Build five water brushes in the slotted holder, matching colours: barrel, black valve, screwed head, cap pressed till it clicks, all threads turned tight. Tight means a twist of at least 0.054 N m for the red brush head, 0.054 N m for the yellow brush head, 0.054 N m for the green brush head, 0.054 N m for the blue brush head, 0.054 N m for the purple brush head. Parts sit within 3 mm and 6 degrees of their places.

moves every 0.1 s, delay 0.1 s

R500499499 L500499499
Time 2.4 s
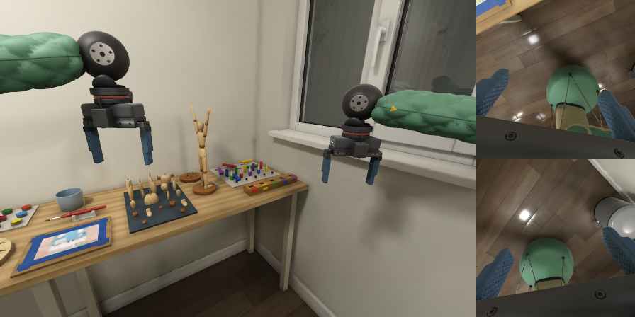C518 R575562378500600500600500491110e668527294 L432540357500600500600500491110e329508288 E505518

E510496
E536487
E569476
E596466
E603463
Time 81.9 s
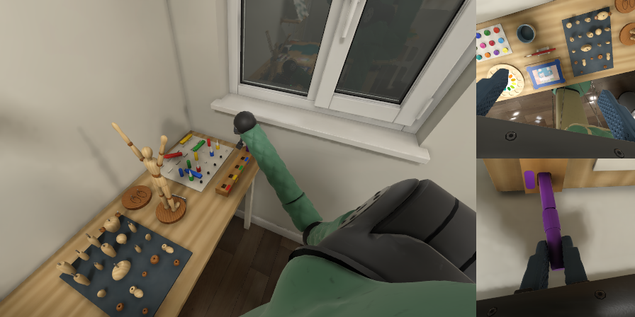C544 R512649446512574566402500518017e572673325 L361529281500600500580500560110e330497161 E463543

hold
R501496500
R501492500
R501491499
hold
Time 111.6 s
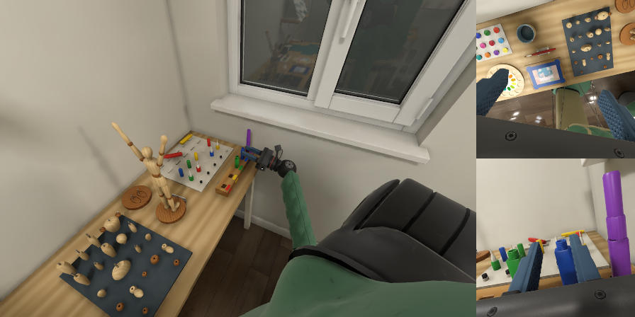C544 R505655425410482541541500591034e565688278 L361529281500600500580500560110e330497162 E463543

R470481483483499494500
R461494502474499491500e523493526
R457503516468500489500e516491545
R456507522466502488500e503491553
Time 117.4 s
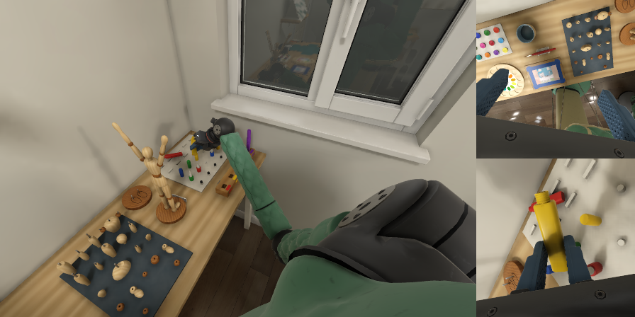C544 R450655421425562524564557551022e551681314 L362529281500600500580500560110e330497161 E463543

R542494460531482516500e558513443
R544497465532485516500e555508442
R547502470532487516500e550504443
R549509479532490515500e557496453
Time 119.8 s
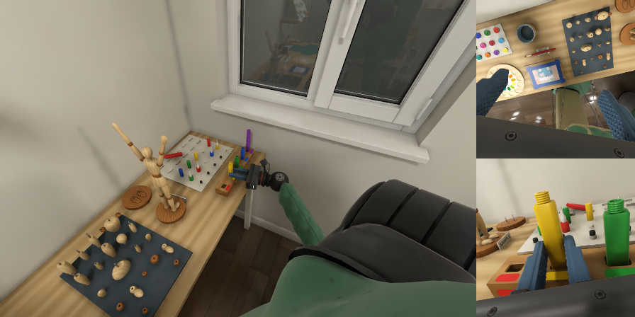C544 R490669401403499525525500597022e589682271 L361529282500600500580500560110e329497162 E463543

R501508500
R501505500
hold
R501501499500500500512
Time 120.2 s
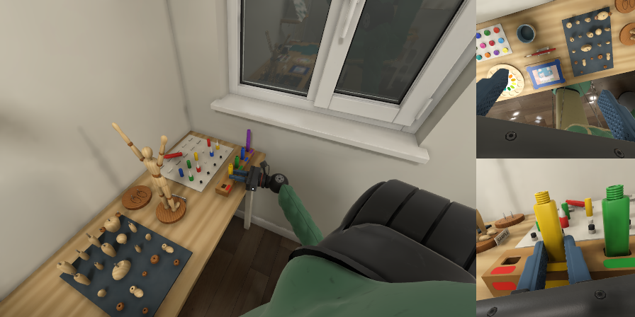C544 R490672401403499525525500597022e588683270 L361529282500600500580500560110e329497162 E463543

hold
hold
hold
R502498500
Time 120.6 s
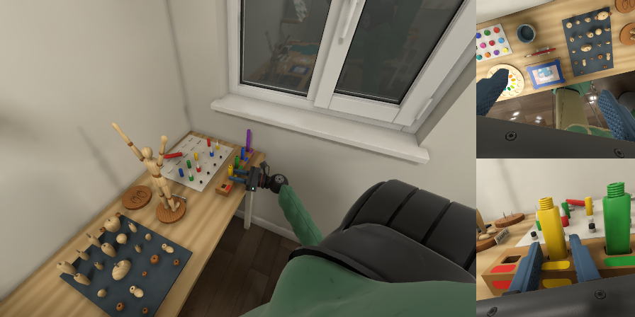C544 R490672401403500525525500597034e588683270 L361529282500600500580500560110e329497162 E463543

R504492500
R505485499
R503472500500498496500
R498462501500496490500
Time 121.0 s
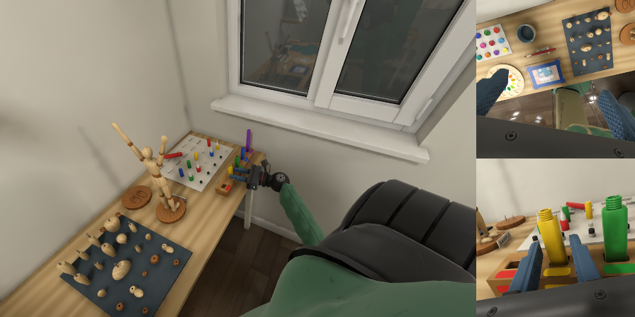C544 R490666401403502524524500597034e592681272 L361529282500600500580500560110e330497162 E463543

R489454505500493483500e521487551
R479455509500490478500e515483571
R468461514500488475500
R462470517500487474500
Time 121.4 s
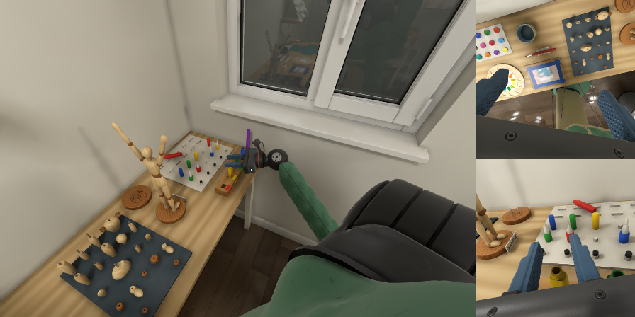C544 R482649404405529512511494599034e601673299 L361529282500600500580500560110e329497162 E463543

R460484518499488476500
R460494518499489478500
R460499517499489479500e476465580
R462500517500489480500e469467572
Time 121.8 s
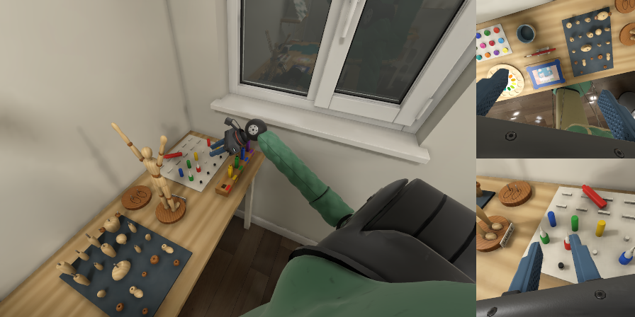C544 R465646411419558497492495600034e597659334 L361529281500600500580500560110e330497161 E463543

R464500517500489481500
R461501517499489482500
R460504518498489482500
R459507518498489482500
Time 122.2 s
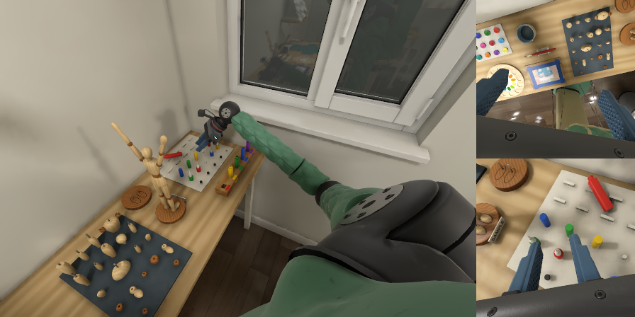C544 R449647418438577484476501597034e579648357 L361529281500600500580500560110e330497161 E463543

R456513520498488482500
R453522521498489483500
R453528522498490484500
R454531522498491486500
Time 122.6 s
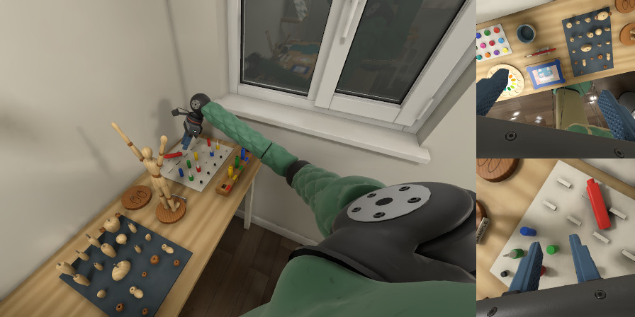C544 R430656427462589473463512592034e552638371 L362529281500600500580500560110e330497160 E463543

R458530520498491487500
R462528518499492489500
R472519513499494492500
R483512508500497495500
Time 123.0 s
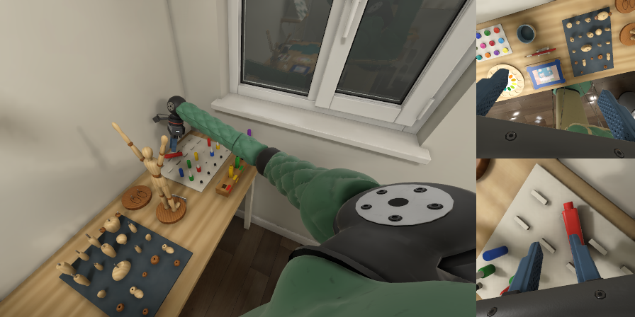C544 R415667435480592467455522587034e527629376 L362529281500600500580500560110e331497160 E463543

R493506504
hold
R501500499500500500500
R501499499
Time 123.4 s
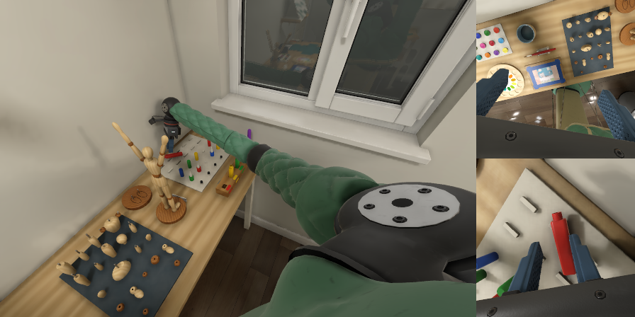C544 R413669436483593467455522586034e523627376 L362529281500600500580500560110e331497160 E463543

hold
hold
R500502499502500500500
R500505499504500501500
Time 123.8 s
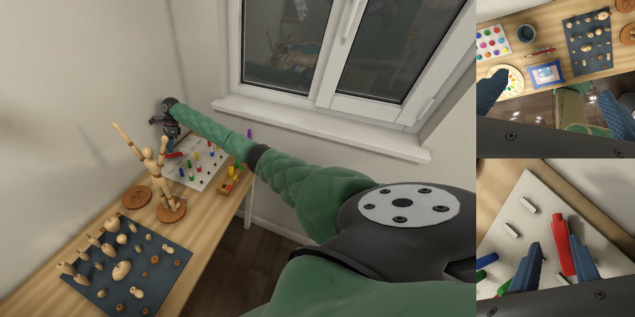C544 R413669436483593468455522586034e523627376 L362529281500600500580500560110e331497160 E463543

R500512499505500501500
R500518499506500500500
R499518498
R500513499
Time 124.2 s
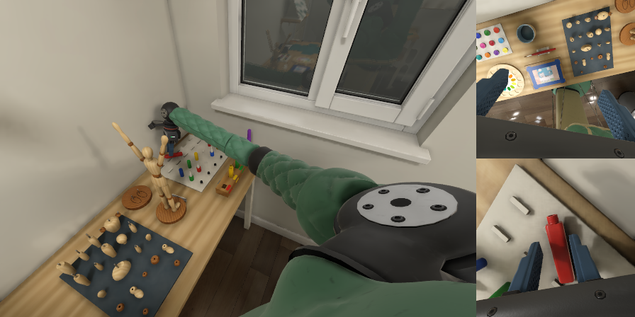C544 R412676435483595474454516588034e524630375 L362529281500600500580500560110e331497160 E463543

R501507500
R501503500
R501500500
hold
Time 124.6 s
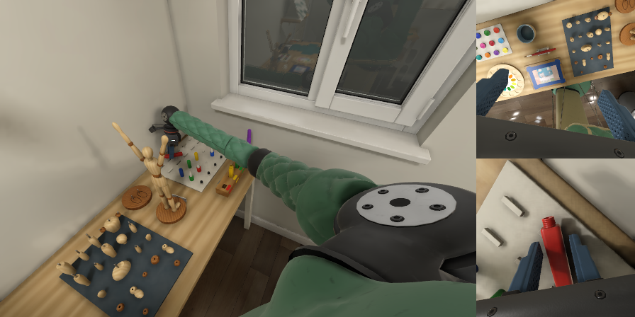C544 R412678436483595474454516588034e523630374 L362529281500600500580500560110e331497160 E463543

R502499500500500500484
hold
hold
hold
hold
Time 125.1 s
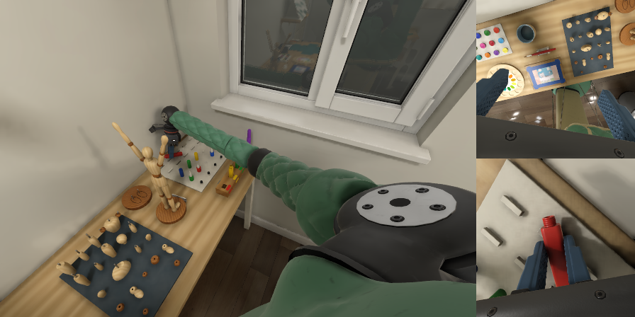C544 R412679436483595474454516588022e523630374 L362529281500600500580500560110e331497160 E463543

hold
R501492499500500501496
R502485499
R508477495501502503500
R516472490502504505500
R530471482503507510500
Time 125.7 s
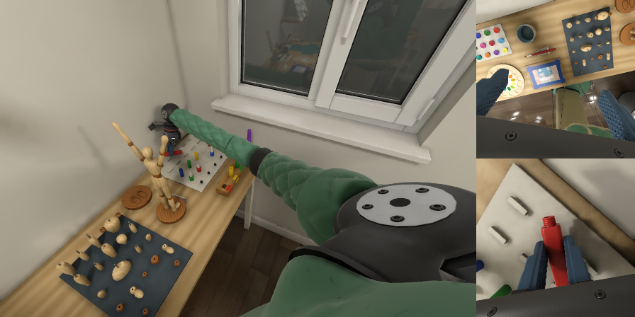C544 R414672434480595475456514589022e531632375 L362529281500600500580500560110e331497160 E463543

R539473476504510514500
R546476472504511516500
R545476471504511516500
R544478471503512518500
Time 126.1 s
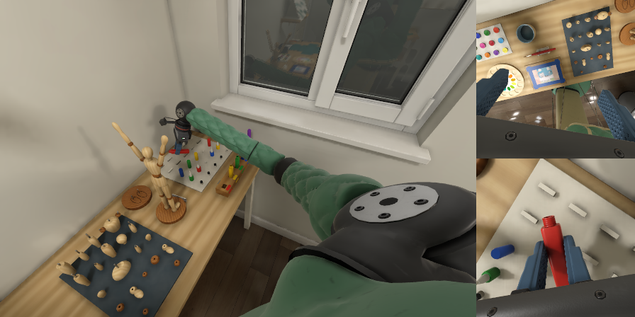C544 R429662425460591486467500594022e560642367 L362529281500600500580500560110e330497160 E463543

R543481471503513520500
R543486471504514522500e579511463
R543488471504515524500e591492468
R543489471503514525500e595476471
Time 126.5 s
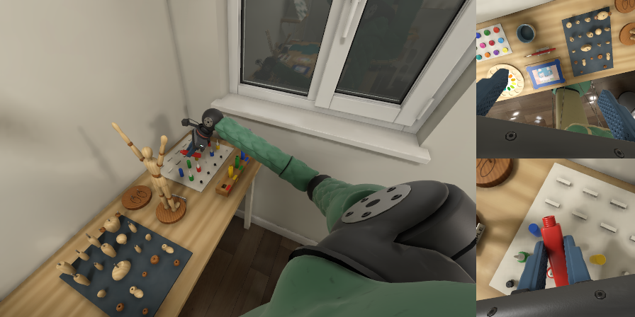C544 R446655413435576501487488598022e594646353 L362529281500600500580500560110e330497161 E463543

R541489472503513525500e587468473
R538490474503512524500e577463474
R536491475502511523500e567461476
R533492477502510522500e554466476
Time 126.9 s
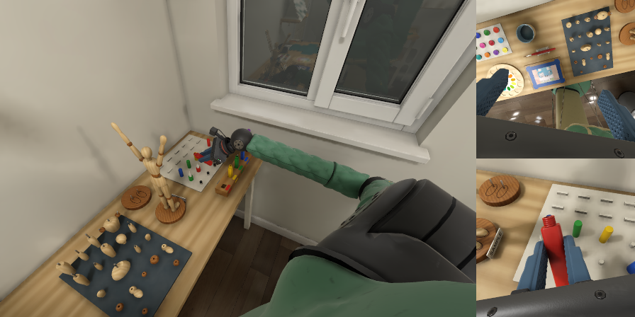C544 R461650402415550517510483598022e626631342 L361529281500600500580500560110e329497161 E463544

R531495478501510522500e543477473
R528498478501509522500e531494466
R526502478502509524500e521513455
R524508480502509526500e511527448
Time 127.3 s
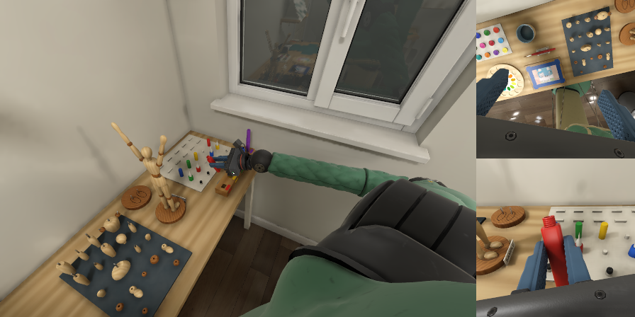C544 R473648394407522530528488595022e642626328 L361529282500600500580500560110e329497161 E463543

R522513480502509528500e504530451
R520515483502508527500e499526463
R514516488502506519500e496519479
R507515494501503510500
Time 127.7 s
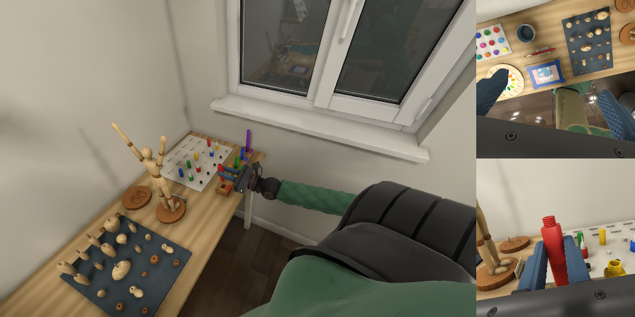C544 R481654387409487540541498591022e643636312 L361529282500600500580500560110e329497162 E463543

R502510498
hold
R501500499
hold
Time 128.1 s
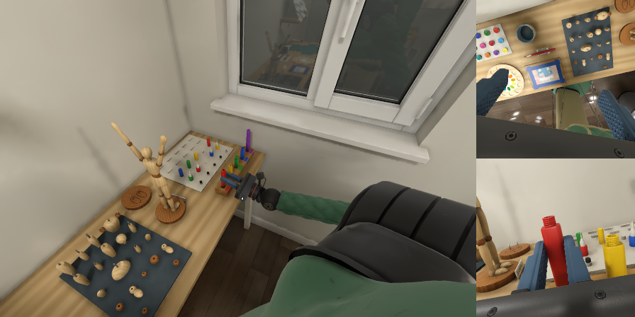C544 R482658386411483542542500591022e643636311 L361529282500600500580500560110e329497162 E463543

hold
hold
hold
R499498499
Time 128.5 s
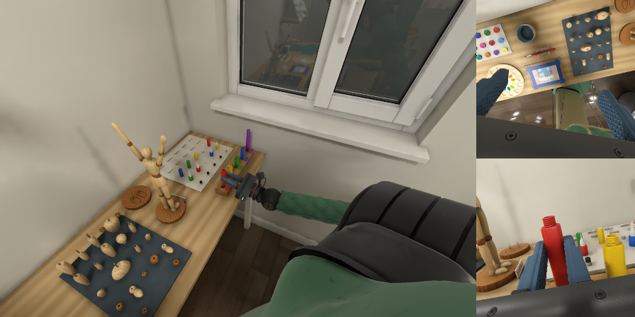C544 R482658386411483542542500591022e643636312 L361529282500600500580500560110e329497162 E463543

hold
hold
hold
R499502500500500499500
R498505501499499498500
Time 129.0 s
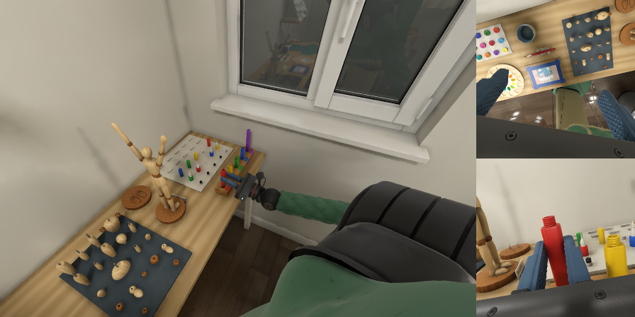C544 R482657386411483542542500591022e642637311 L361529282500600500580500560110e329497162 E463543

R499509501
R500510500
R501508499
hold
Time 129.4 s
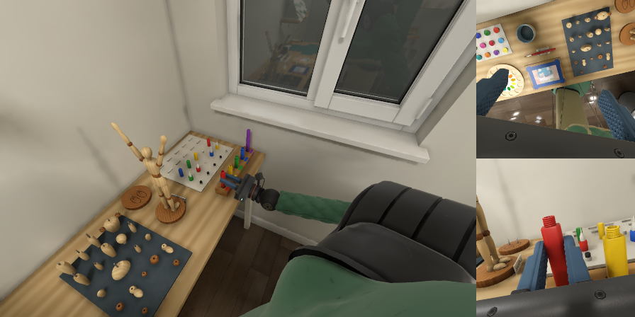C544 R482661386410485541542500591022e642637313 L361529282500600500580500560110e329497162 E463543

hold
hold
R500504499
R500510499
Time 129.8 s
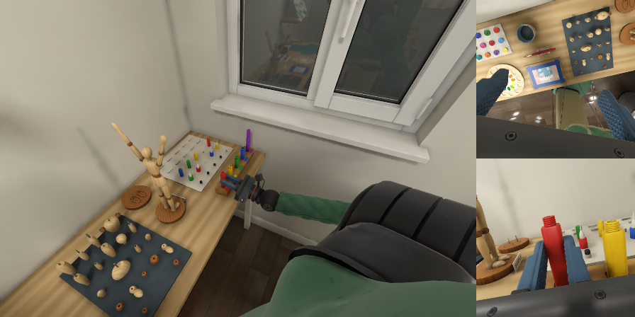C544 R482662386410485541542500591022e642637313 L361529282500600500580500560110e329497162 E463543

R500512499
R501510500
R501506500
R500502500500500499513
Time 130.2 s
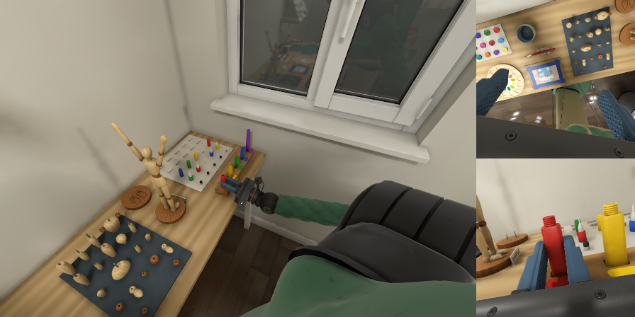C544 R482667386410484541541500591022e641638314 L361529282500600500580500560110e329497162 E463543

R500501500
hold
hold
hold
hold
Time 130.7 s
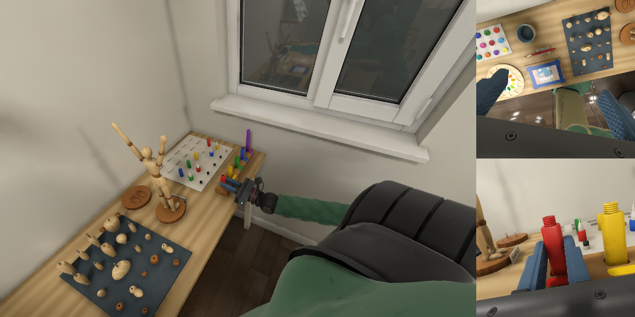C544 R481667387410485541541500591022e640638314 L361529282500600500580500560110e329497162 E463543

hold
hold
R501497498
R503491497
